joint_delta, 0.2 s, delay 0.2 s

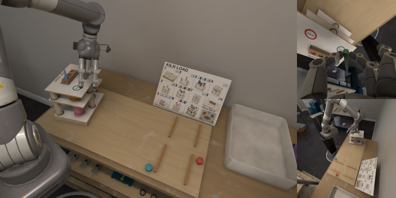R joints -69 26 -55 103 2 92 95, 456 241 1160, -24 7 -97, -47 -88 5, 14, tips 0 -21 175, 30 98 175, 0 16 178, -30 99 175. Torso joints 849. Base. Camera 56 -460 1711, 59 44 -67, 66 -75 8

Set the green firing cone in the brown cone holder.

R508537613357392601313486t500513495i500496501m500479491r500495502 B500500500
